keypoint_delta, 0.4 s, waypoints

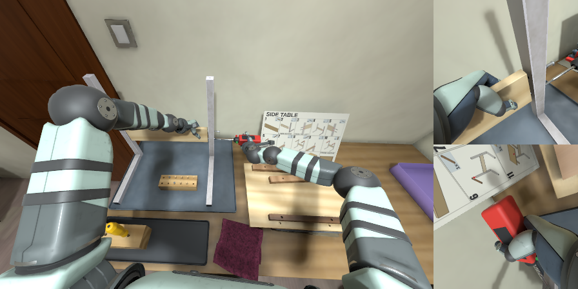R 155 532 531, -10 -13 99, 3 99 13, 7, tips 16 28 100, 17 51 102, 3 44 101, -10 52 101. L -79 513 512, 47 88 -2, -5 0 -100, 9, tips 9 -21 104, 17 -43 104, 4 -43 105, -11 -43 103. Base. Head 6 48. Camera 698, 1 76 65, 100 -1 0

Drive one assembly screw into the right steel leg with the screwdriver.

R500499500500507500499494499t505534480i499476489m501494498r500495499 L500499500500500508499500490t507451469i499526482m501519487r501507497 B500500500
